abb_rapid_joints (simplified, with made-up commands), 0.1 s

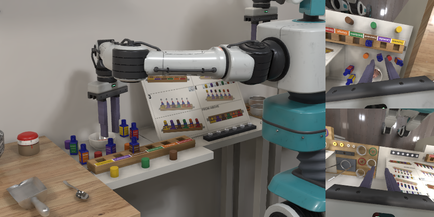R joints 116 39 -91 94 -69 104 -123, 450 -190 262, 0 0 -100, 0 100 0, 38. L joints 103 74 -106 93 93 -87 38, 446 456 78, 1 0 -100, -32 95 0, 38. Torso joints 378. Base. Camera -768 1040 554, 80 -52 -29, -55 -84 -2
T_ROB_R: MoveAbsJ [115.7,39.5,-90.8,94.1,-68.8,103.9,-122.8], v10, fine, tool0;
T_ROB_R: g_MoveTo 38.0;
T_ROB_L: MoveAbsJ [103.3,73.5,-105.6,93.0,93.2,-86.7,37.7], v10, fine, tool0;
T_ROB_L: g_MoveTo 37.8;
Set_torso [378.3];
Set_base [0.0,0.0,0.0];

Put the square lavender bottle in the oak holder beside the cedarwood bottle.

T_ROB_R: MoveAbsJ [115.7,39.4,-90.8,94.1,-68.8,103.9,-122.9], v10, fine, tool0;
T_ROB_L: MoveAbsJ [101.3,72.8,-106.0,92.0,93.0,-84.8,38.8], v80, fine, tool0;
Set_base [-0.2,0.0,0.0];
